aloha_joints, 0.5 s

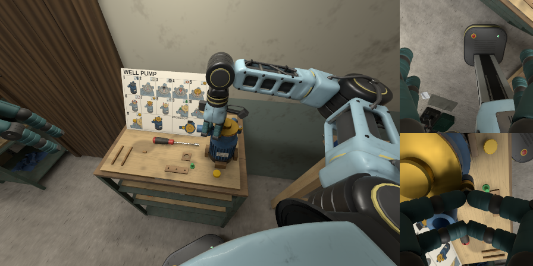R joints 93 60 -84 119 95 -97 -76, 410 -214 1010, -1 0 -100, -71 70 0, 0, tips 19 -8 109, 19 8 109, -19 6 108, -19 -6 108. L joints 152 49 -116 110 -46 100 -35, 362 196 1205, 0 0 -100, 0 -100 0, 112, tips 19 66 131, 19 -66 131, -19 -66 131, -19 66 131. Torso joints 694. Base. Head -24 49. Camera 125 -32 1392, 60 -27 -75, -41 -91 0
[2.658, 0.859, -2.025, 1.912, -0.810, 1.752, -0.607, 1.00, 0.019, 0.066, 0.131, 0.019, -0.066, 0.131, -0.019, -0.066, 0.131, -0.019, 0.066, 0.131, 1.615, 1.047, -1.459, 2.080, 1.666, -1.693, -1.322, 0.00, 0.019, -0.008, 0.109, 0.019, 0.008, 0.109, -0.019, 0.006, 0.108, -0.019, -0.006, 0.108, 0.694, 0.000, 0.000, 0.000, -0.421, 0.850]

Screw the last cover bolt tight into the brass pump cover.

[2.658, 0.859, -2.025, 1.911, -0.809, 1.753, -0.608, 1.00, 0.019, 0.066, 0.131, 0.019, -0.066, 0.131, -0.019, -0.066, 0.131, -0.019, 0.066, 0.131, 1.637, 1.070, -1.486, 2.060, 1.666, -1.684, -0.656, 0.00, 0.019, -0.002, 0.105, 0.019, -0.001, 0.102, -0.019, -0.001, 0.103, -0.019, 0.001, 0.103, 0.694, 0.000, 0.000, 0.000, -0.421, 0.850]
